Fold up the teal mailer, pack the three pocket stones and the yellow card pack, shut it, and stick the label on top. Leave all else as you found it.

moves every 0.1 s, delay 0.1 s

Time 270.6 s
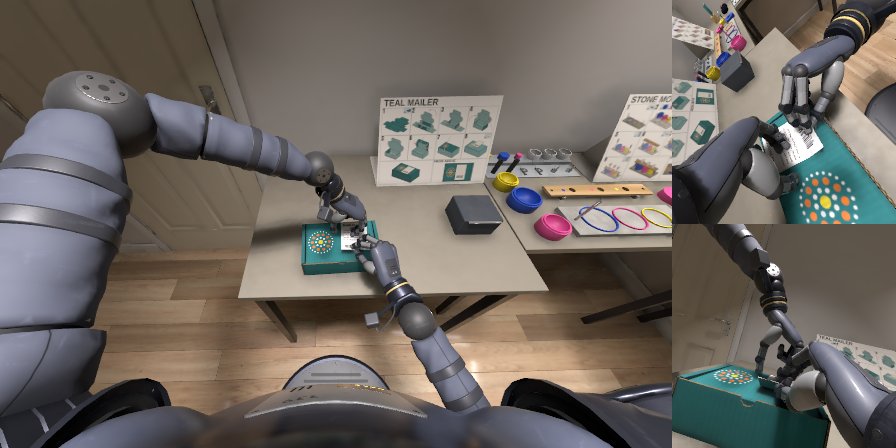C553 R510626329447554565504424565000t515540623i523550624m506551623r490543556l478542550e571625212 L503627344481598500402481493037t515481624i523429625m506427624r490460566l478461559e427533318 E500553

Rt500499500i500499500m500499500 Lm501495502
Rt500498500i500502500m500502500 Li503491501m501495502
Rt500497500i500503500m500503500 Lm501495502
Rt501497500i500505500m500505500 Li503491501m501494502
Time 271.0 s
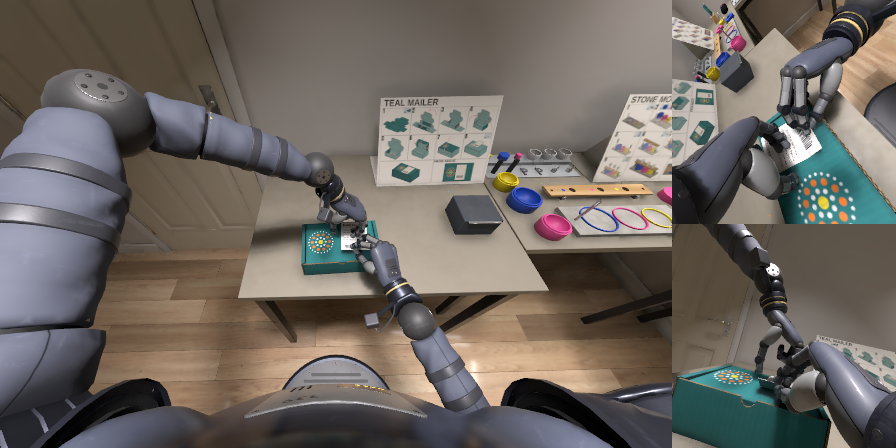C553 R510626329447553566504424565000t514538623i523550624m506552623r490543556l478542550e571625211 L503627343481598500402481493038t515481624i523428625m506427624r490460566l478461559e427532318 E500553

Rt501491501i500511501m500509501r500499502l500499501 Li502491502m501494503
Rt501488501i501512501m500510502r500497503l500498505 Li502490502
Rt501488501i501510501m500508502r500498506l500499504
Rt502490500m500505501r500499504l501498504
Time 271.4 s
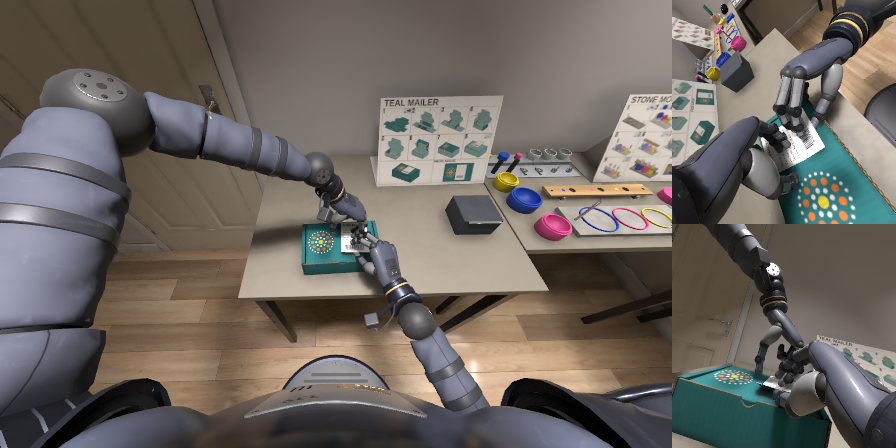C553 R510626329447553566504424565017t514531623i524562625m506562624r490541558l478540553e571625212 L503627343481598500402481493039t515480624i524428625m506426625r490460566l478461559e427532318 E500553

Rt502490501i500503500l501499504 Li502489501
Rt503490501r500500502l501499504
Rr500500502 Li501489501m501494502
Rt503490501r500500502
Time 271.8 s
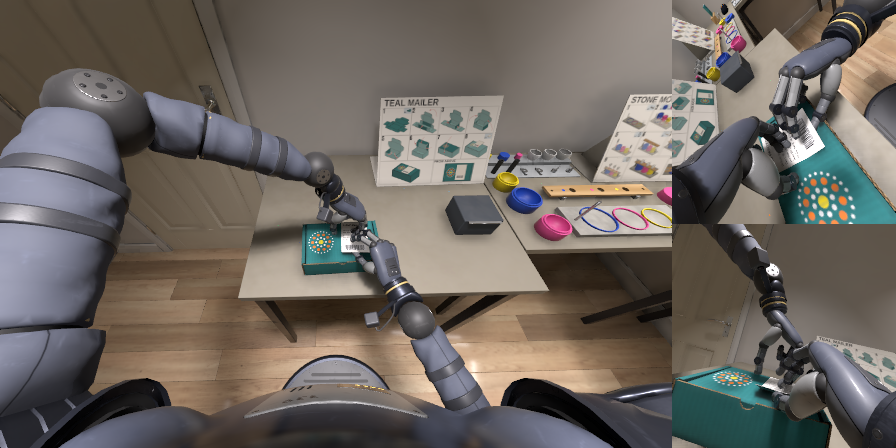C553 R510626330447553566504424564023t514528623i524566625m506566625r490540562l479539558e571625212 L503627343481598500402481493039t515480624i524427625m506426625r490460566l478461559e427532318 E500553

Rt503490502m500501500r500500502l500500501 Li501488501
R500503499r500500502
R500503499499500500500r500500502
Li502488501
hold
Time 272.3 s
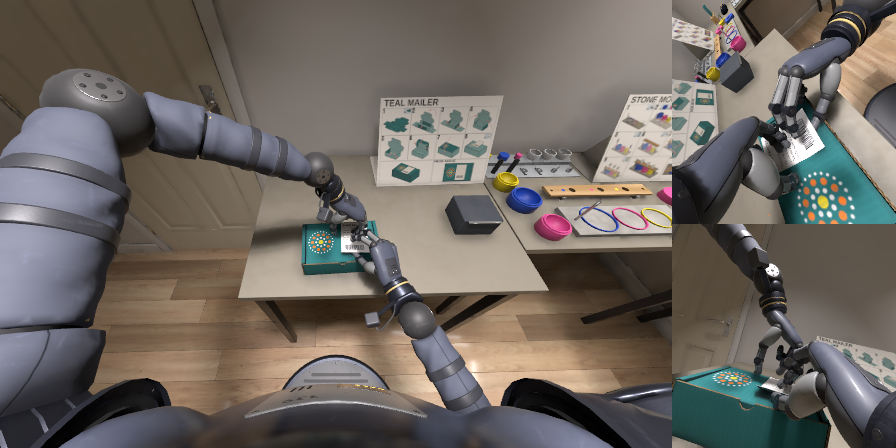C553 R510626330447553566504424564025t515527624i524566625m506566625r490540565l479539559e571625212 L503627343481598500402481494039t515480624i523427625m506426625r490460566l478461559e427532318 E500553

Li502487500
Lm500494502
hold
Rt499491501
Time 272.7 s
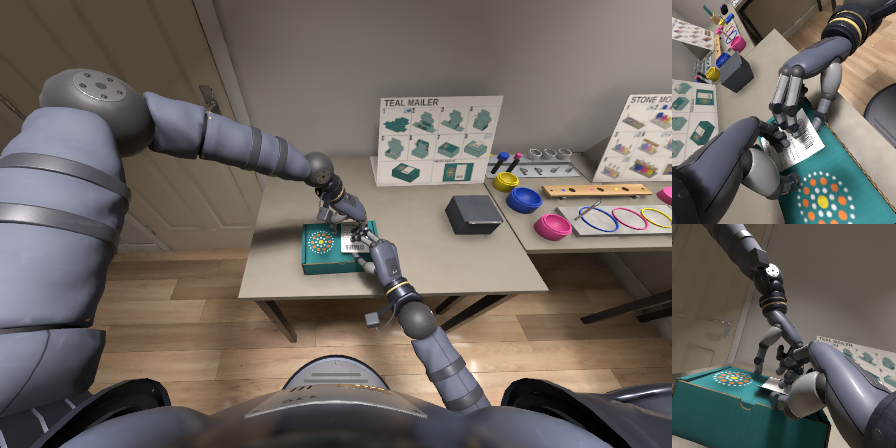C553 R510626329447553566504424565025t517526624i524566625m506567625r490540566l479539559e572625212 L503627343481598500402481494040t515481624i524425625m506426625r490460566l478461559e427532318 E500553

Li501490501
hold
Rt498491501 Li501491501m501494502
hold
R501501501
R501498500t497492501 Li501492501
R501497497
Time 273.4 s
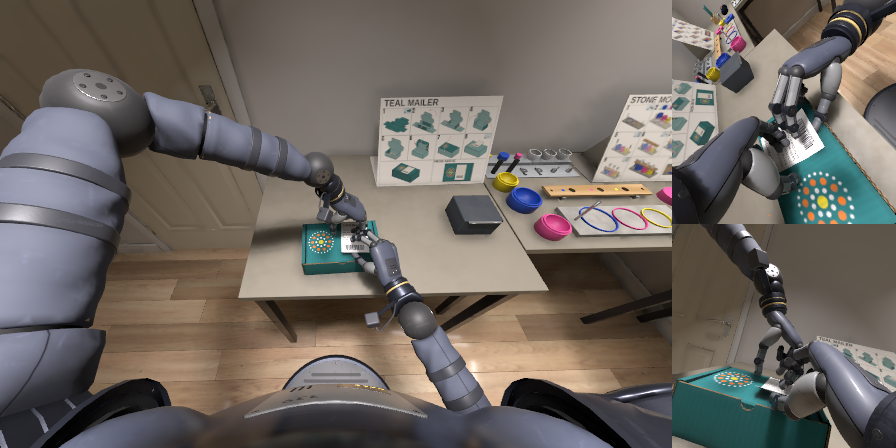C553 R510625329447553566504424565026t517525624i524566625m506567625r490540566l479539559e572625212 L503627343481598500402481494041t515481624i524424625m506426625r490460566l478461559e427532318 E500553

R501498491t497495501 Li501493502
R502498481t498497501 L498508498499500502500
R503497469t499499500 Lm501494502
R502497471t500499500 L498509498
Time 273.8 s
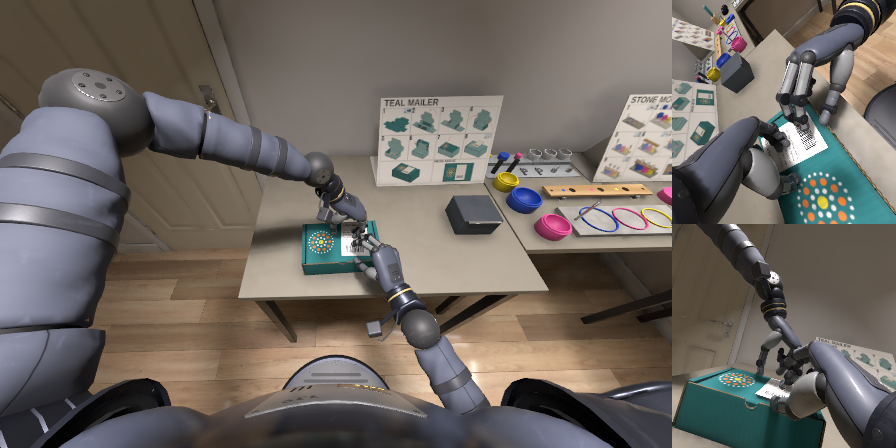C553 R510624323447553566504424565030t514521625i524566625m506567625r490540566l479539559e572623207 L503626343481598500402481493041t515481624i524425626m507425626r490460566l478461559e427532318 E500553

R501497485t501504499 Li502493500
Rt501506499
Rt501506499
Lm500495501
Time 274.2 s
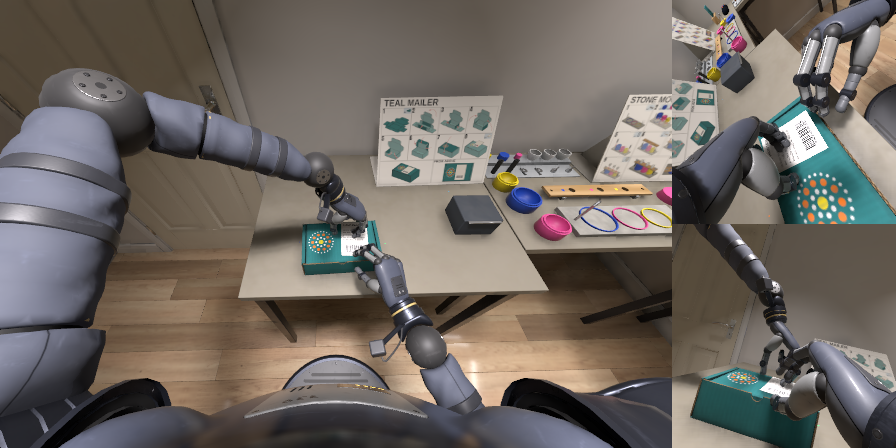C553 R511623317447553566504424565028t514523625i524566625m506567625r490540566l479539559e571619199 L503627343481598500402481493040t515481624i524425626m507425626r490460566l478461559e427532318 E500553

R500501501
hold
R500502501 Li502494500
Li502494501
Lm499496502
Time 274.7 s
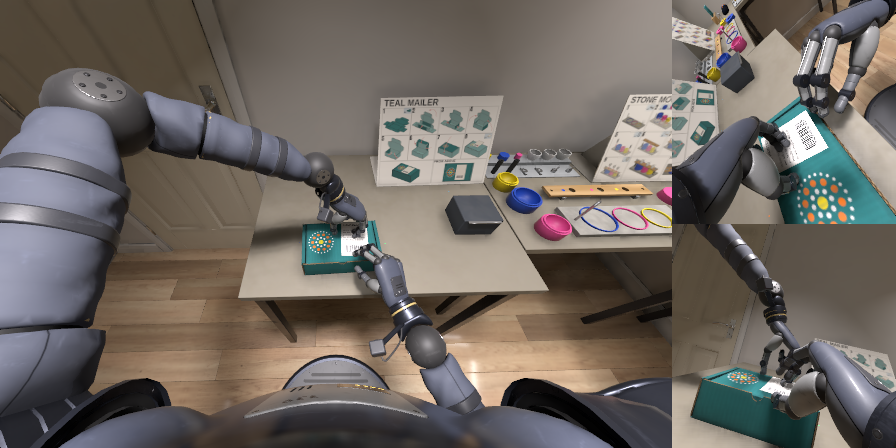C553 R511623317447553566504424565025t515527624i524566625m506567625r490540566l479539559e571619199 L503627343481598500402481493041t515481624i524425625m507425625r490460566l478461559e427532318 E500553

hold
hold
R517496500t500495500i500505500m500505500 L499508491
R534492498t500487500i500513500m500513500 L501508483i501495500
R543490497t500488500 L501508476
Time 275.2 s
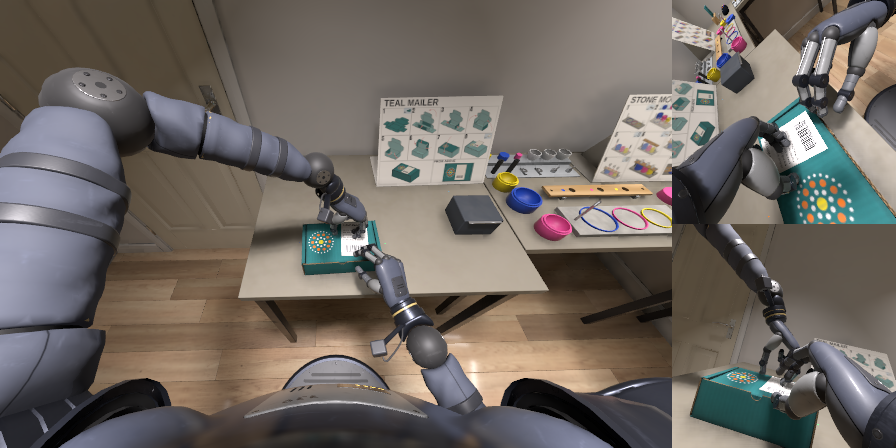C553 R511623317447553566504424565025t515527624i524566625m506567625r490540566l479539559e574618199 L503627343481598500402481493041t515481624i524425626m506425626r490460566l478461559e428531318 E500553

R543490497 L500508474i501496500m501496501
R541490498 L498507475
R541491500 L497506478i501497501
R541492501 L497501485i501498501m501496501
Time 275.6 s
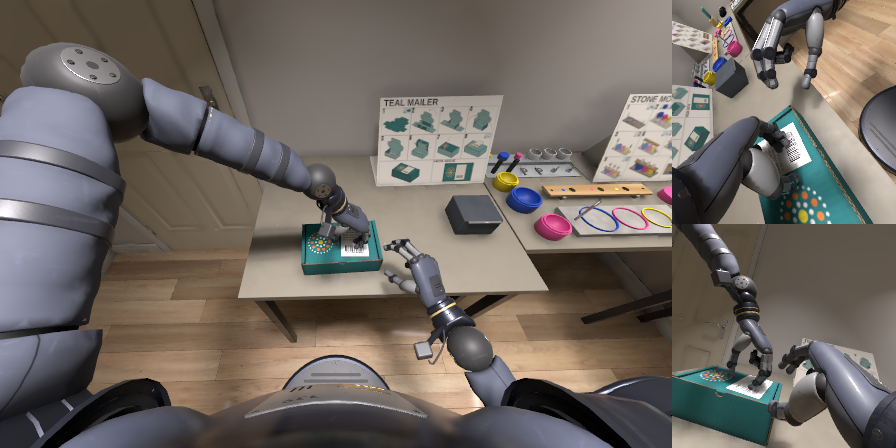C553 R531618315446554565504424565050t515515624i524579625m506579625r490540566l479539559e589610197 L504627333481598500402481493041t515481624i524424625m506425626r490460566l478461559e430525317 E500553

R542492501 L499496492
R542492501 L511496497m501498500
R538492500 L522500501i499503499m501501499
R524495500 L518506501i499504499m500503499
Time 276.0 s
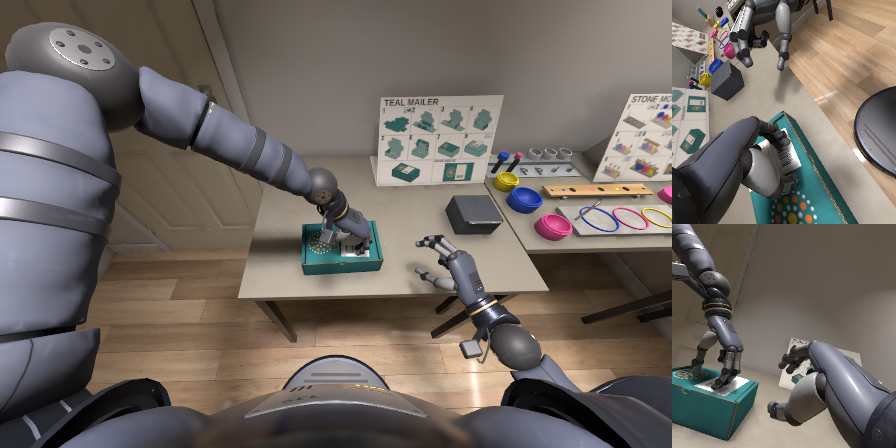C553 R549614315446554565504424565050t515514624i524579625m506579625r490540566l479539559e602599195 L505626329480598499402480494044t515481624i525422626m507422626r490460566l478461559e433522316 E500553

L507509503m499503499
L500507511m499502500
L496505521
L496505527
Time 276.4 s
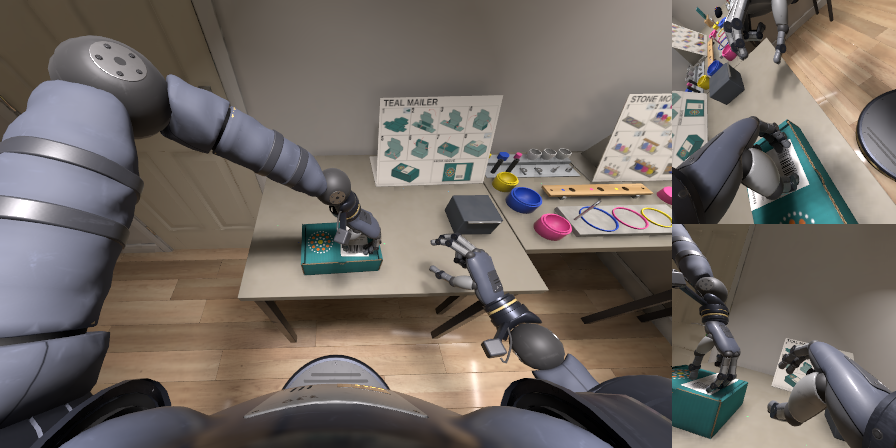C553 R555613315446553565504424565050t515514624i524579625m506579625r490540566l479539559e605595195 L511627331480598499402480494038t515481624i524428625m506427624r490460566l478461559e437526318 E500553

L498505529i499497501
L498504529m500497501
L497504529500500501500i499495502m500496502
L497505528i500494501m500496502
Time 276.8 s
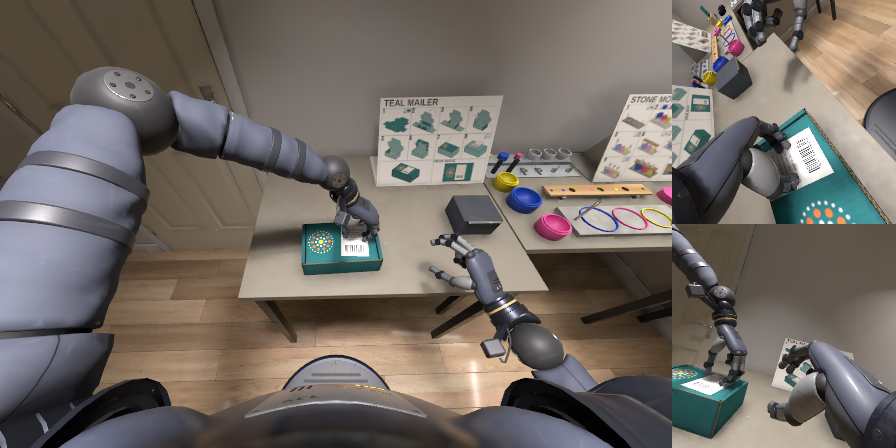C553 R555613315447554566504424565050t515514624i524579625m506579625r490540566l479539559e605596195 L511627340480598499402480494037t515481624i524429624m506428624r490460566l478461559e435533319 E500553

L497504527i500494501m500496502
L498500519i500494501
L495495510i500494501m500496502
L482494502
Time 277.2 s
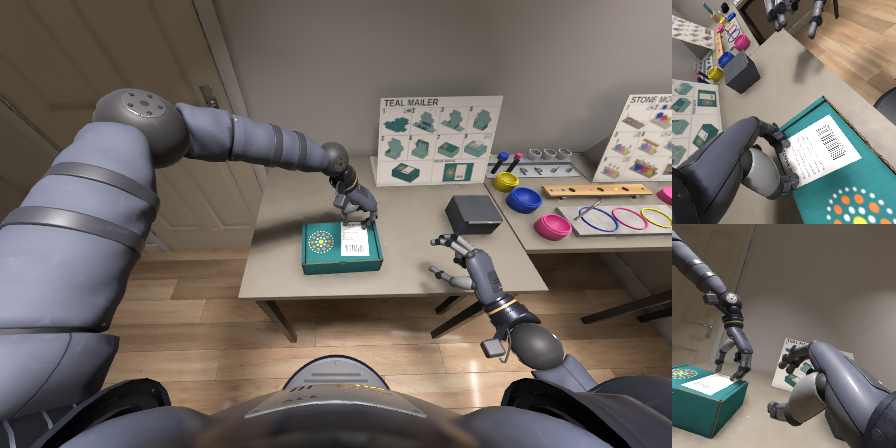C553 R555613315447554566504424565050t515514624i524579625m506579625r490540566l479539559e605596195 L510626351480598498402480494040t515481624i524425626m506426625r490460566l478461559e435538320 E500553

L468496498i500501500m500499500
R499499499 L466501497i500503499m500502499
L474505498i500504499
L487508499m500502499
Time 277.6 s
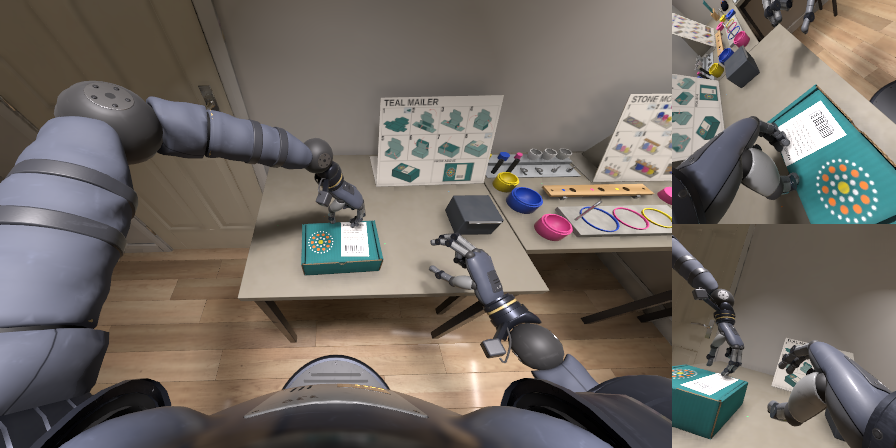C553 R555613315447554565504424565050t515514624i524579625m506579625r490540566l479539559e605596195 L500625351480598499402480494042t515481624i523423626m506424626r490460566l478461559e426535318 E500553

L496509498
L499507488
L498507478
L498507472m500498501
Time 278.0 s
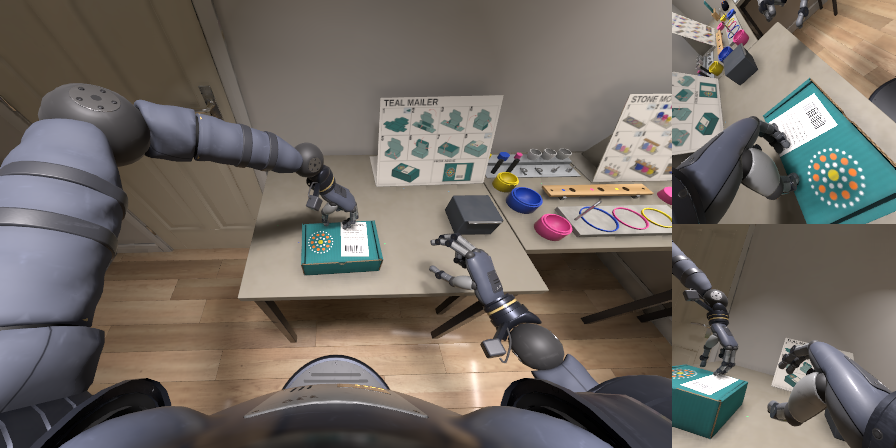C553 R555613315447554565504424565050t515514624i524579625m506579625r490540566l479539559e605596194 L497627350480598499402480494038t515481624i523428625m506427624r490460566l478461559e423535318 E500553

L498506471i501496501m500497501
L499506471e501491498
L499506472i502495502m501496502e503490498
L499506472i502494502m501496502
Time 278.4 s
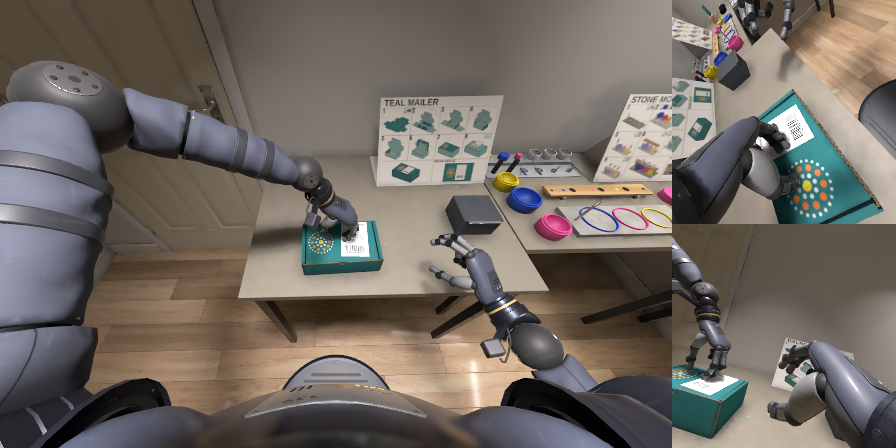C553 R555613315447554566504424565050t515514624i524579625m506579625r490540566l479539559e605596195 L497627339480598500402480494037t515481624i523429624m506428624r490460566l478461559e422529316 E500553

L499505474m501496502
L499499481i502494501
L498491490i502494501m501496501
L496476497499500499500i501497500
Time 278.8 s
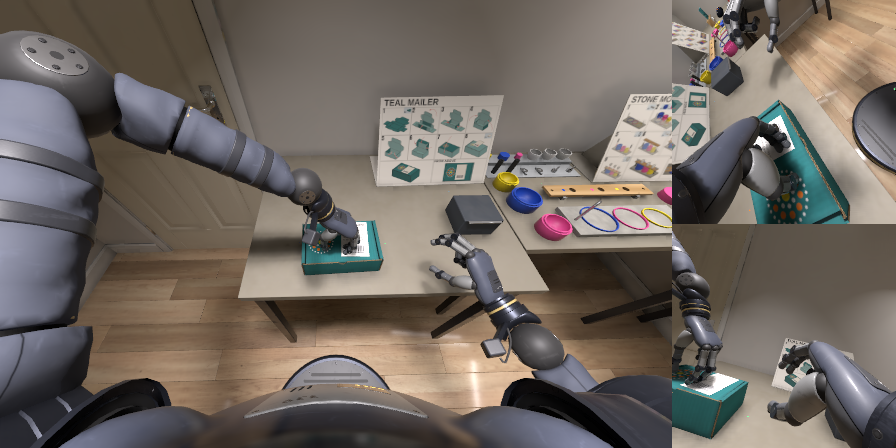C553 R555613315447554565504424565050t515514624i524579625m506579625r490540566l479539559e605596194 L497627329480598499402480494041t515481624i524425626m507425626r490460566l478461559e424523315 E500553

L490464498500500496500i499502499m500501499
L476468494500500494500i499503499m499503499
L463479490500500494500i499503499
L456488489500500495500
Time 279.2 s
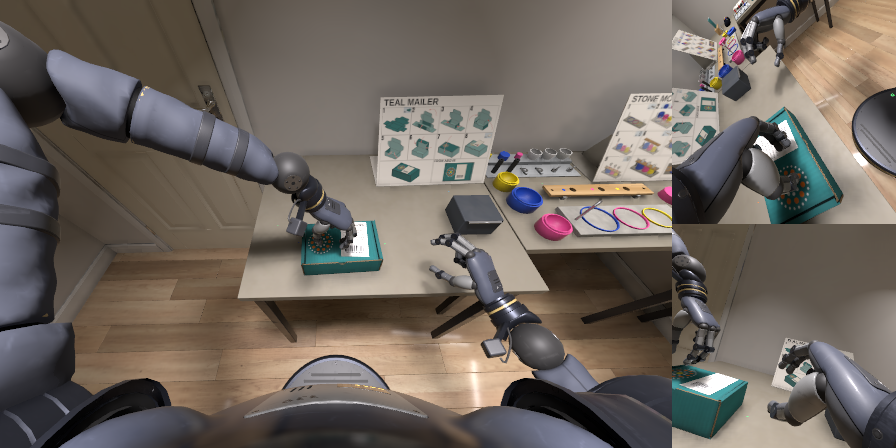C553 R555613315447554565504424565050t515514624i524579625m506579625r490540566l479539559e605595194 L492615327485599499401485494041t515481624i524424626m507424625r490460566l478461559e413518310 E500553

L455491489500500495500
L456492488500500495500
L456492488500500494500e445522460
L456492488500500494500e444533454
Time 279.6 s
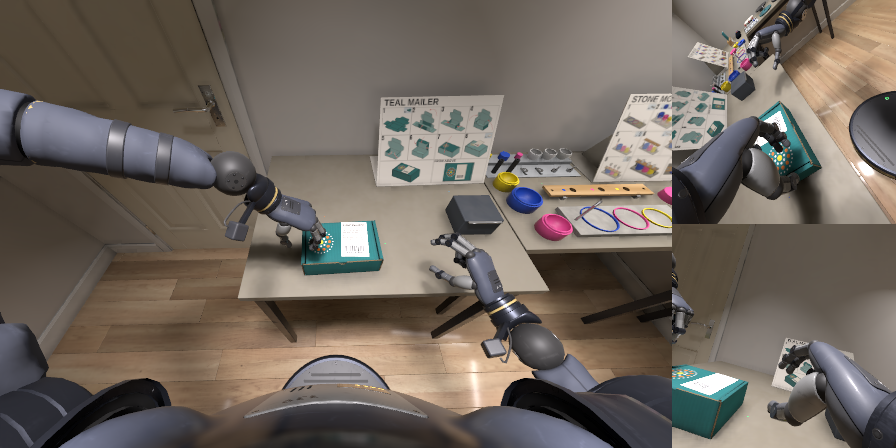C553 R555613315447554565504424565050t515514624i524579625m506579625r490540566l479539559e605595194 L476611323492600500401492494040t515481624i524426625m506426625r490460566l478461559e389521297 E500553

L458493489500500495500e450539452
L473496493e472526469
L490499498e491510489
hold
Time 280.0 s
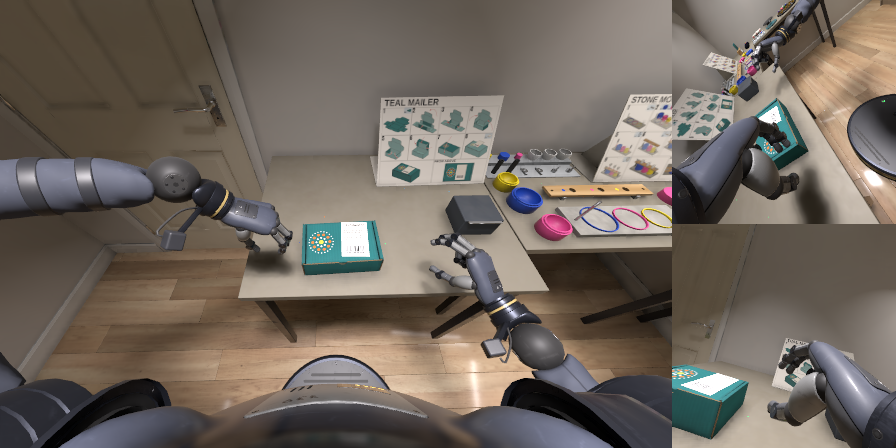C553 R555613315447554565504424565050t515514624i524579625m506579625r490540566l479539559e606596194 L458608319500600501400500493040t515481624i524426625m506426625r490460566l478461559e370534279 E500553

hold
hold
hold
R499499499 L499500500
